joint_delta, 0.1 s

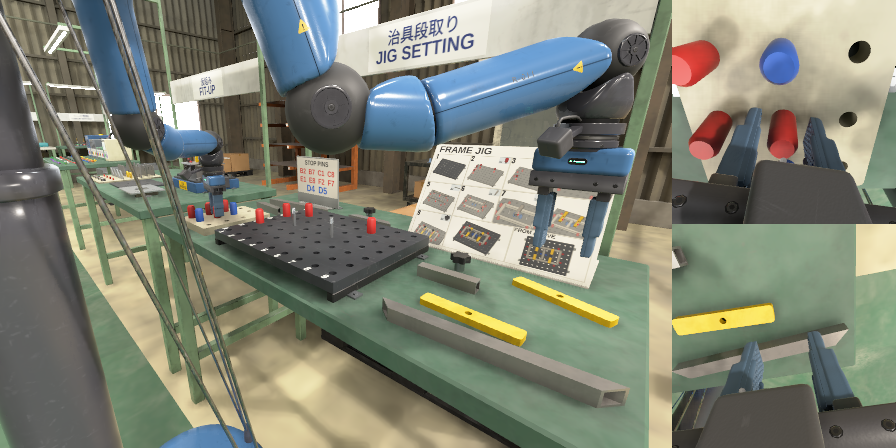R joints 42 12 95 0 -107 -42, 397 -500 162, 0 0 -100, 0 -100 0, 42. L joints 39 1 88 0 -88 -51, 359 442 45, 0 1 -100, -21 -98 -1, 40. Torso joints 831. Base. Camera -103 -557 306, 69 66 -29, 69 -72 0

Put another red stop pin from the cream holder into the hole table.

R500500500500500500501 L501501498500500499460 B500500500
